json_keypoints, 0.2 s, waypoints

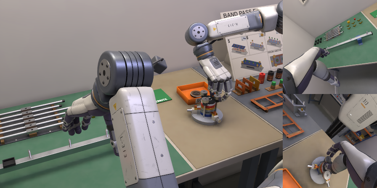R 484 -107 94, 0 -1 -100, -99 11 0, 28, tips 15 25 124, 24 68 125, 6 68 125, -10 40 66, -21 39 60. L 438 446 241, 0 0 -100, -100 0 0, 96, tips 15 12 123, 21 -106 124, 4 -106 125, -13 -107 122, -28 -104 102. Base. Camera -7 771 665, 61 -62 -50, -72 -70 -1
{"right": {"points": [484.5, -105.9, 214.3, 508.1, -109.2, 94.3, 460.4, -103.8, 94.4], "thumb": [14.8, 25.0, 123.9], "index": [24.2, 68.4, 125.0], "middle": [5.9, 67.7, 125.1], "ring": [-9.9, 39.9, 66.1], "little": [-21.0, 38.9, 59.7]}, "left": {"points": [438.2, 445.6, 361.4, 380.2, 445.6, 241.4, 496.2, 445.6, 241.4], "thumb": [15.0, 12.0, 123.1], "index": [21.1, -105.7, 124.2], "middle": [4.0, -106.2, 125.3], "ring": [-12.5, -106.9, 121.5], "little": [-28.1, -104.4, 102.2]}, "base": [0.0, 0.0, 0.000]}

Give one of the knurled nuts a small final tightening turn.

{"right": {"points": [485.2, -106.6, 213.3, 505.2, -109.8, 93.3, 464.7, -104.6, 93.4], "thumb": [14.7, 28.5, 123.9], "index": [24.2, 65.0, 125.0], "middle": [6.0, 62.7, 125.1], "ring": [-9.9, 40.0, 66.2], "little": [-21.6, 38.7, 59.7]}, "base": [-0.1, -0.1, 0.000]}
